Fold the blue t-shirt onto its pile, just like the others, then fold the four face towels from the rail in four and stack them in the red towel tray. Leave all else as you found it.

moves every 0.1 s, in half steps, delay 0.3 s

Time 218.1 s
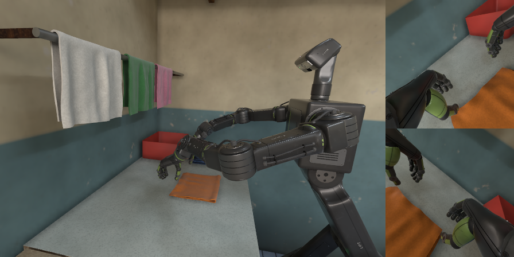C512 R496606505496599486400495492040t515519624i521574625m504575625r488575622l472577609e586544556 L479606462501599514588506452040t515481624i521425626m504426625r487425622l473423610e531550374

R543484499506474500500 L520482528495526503500
R546486500504474499500 L522486529495526503500
R547486498504472499500 L522486529495526503500
R549486497506472498500 L523488533496526501500
R549488497506474500500 L523488533496526501500
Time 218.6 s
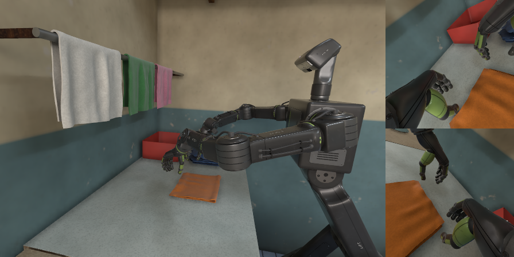C512 R507601506498600491405496468040t515519624i521574625m504575625r488575622l472577609e593539562 L483601469502600508573504432040t515481624i521425626m504426625r487425622l473423610e529546378

R550490495506474500500 L524490535495528503500
R552492492506474498500 L526492534495526503500
R549494491504476499500 L525494533496524501500
R545494492504480499500 L523494531496522501500
R537496492504484499500 L519496524499516502500
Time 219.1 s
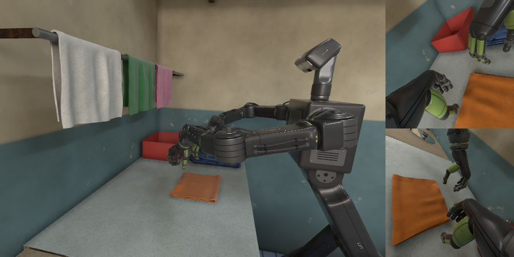C512 R520599506500600497417498445040t515519624i521574625m504575625r488575622l472577609e601537566 L489599479501600503553502416040t515481624i521425626m504426625r487425622l473423610e529545386

R525498493502488499500 L514498515499512502500
R513498494502494499500 L508498506
R505498497
hold
hold
